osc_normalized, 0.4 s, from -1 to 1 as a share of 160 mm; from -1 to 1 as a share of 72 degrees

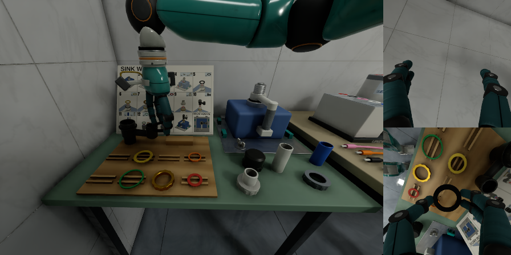R 504 -112 117, 1 -1 -100, 100 8 1, 50, tips 0 -34 145, 12 32 146, -12 32 146. L 357 34 901, 91 40 -10, 0 -22 -97, 126, tips 0 75 145, 12 -74 147, -12 -74 147. Base. Head -27 29. Camera 186 -42 279, 78 -40 -48, -46 -89 0

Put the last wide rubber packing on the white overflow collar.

[0.020, -0.633, 0.285, 0.000, 0.004, -0.014, 0.45, 0.000, 0.000, 0.000, 0.000, 0.000, 0.000, 0.000, 0.000, 0.000, 0.000, 0.000, 0.000, 0.000, 0.000, 0.000, -1.00, 0.000, 0.000, 0.000, 0.000, 0.000, 0.000, 0.000, 0.000, 0.000, 0.000, 0.000, 0.000, 0.000, 0.000]
